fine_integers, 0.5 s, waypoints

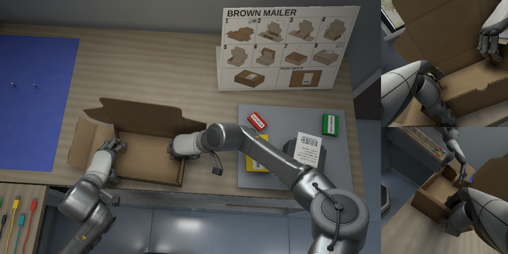R 615 -87 903, 0 -2 -100, 6 100 -2, 10, tips 18 44 129, 25 70 134, 7 70 133, -11 76 132. L 581 119 907, 20 -21 -96, -98 -3 -20, 102, tips 9 8 133, 25 -110 136, 8 -111 136, -12 -106 132. Base. Camera 378 -117 1882, 33 2 -94, 6 -100 0
61455,-8680,90304,-929,-31380,374,1000,1791,4371,12884,2543,6962,13371,693,7019,13292,-1121,7570,13155,58134,11936,90691,22018,-21887,4618,10246,903,813,13337,2452,-10963,13569,752,-11143,13554,-1184,-10644,13164,0,0,0

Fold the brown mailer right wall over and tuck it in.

61391,-9514,88996,-894,-31362,377,0,1531,6714,11880,2174,4243,12323,629,5772,12944,-1119,6484,13158,58200,11922,90668,22018,-21871,4596,10056,837,758,13320,2443,-10910,13541,655,-10953,13551,-1084,-10444,13164,-7,13,5
